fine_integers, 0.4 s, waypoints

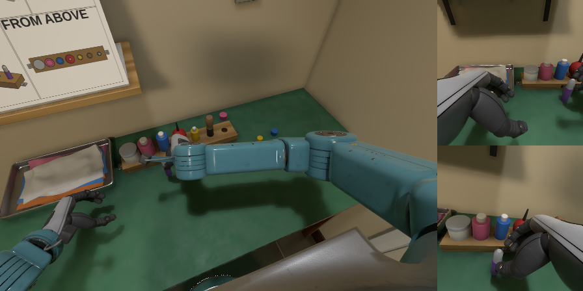R 506 -2 850, 20 43 -88, 90 -43 0, 33, tips 15 22 125, 21 71 126, 5 71 125. L 408 179 862, 23 -57 -79, -93 -38 0, 52, tips 15 -14 124, 21 -81 126, 4 -80 125. Base. Head -20 53. Camera 134 -26 1365, 57 -21 -80, -34 -94 0
50592,-197,84976,-23802,-15099,-5905,3338,1503,2215,12497,2136,7055,12572,453,7051,12535,40819,17940,86229,22120,-14882,7623,5189,1533,-1353,12440,2148,-8065,12572,424,-8019,12532,0,0,0,-3513,9202

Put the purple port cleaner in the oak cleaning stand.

51269,1192,81696,-23797,-15094,-5932,3270,1491,2235,12495,2139,7042,12573,452,7037,12538,40813,17937,86210,22116,-14881,7623,5194,1495,-1319,12442,2145,-8084,12573,429,-7988,12525,0,-7,-2,-3504,9203
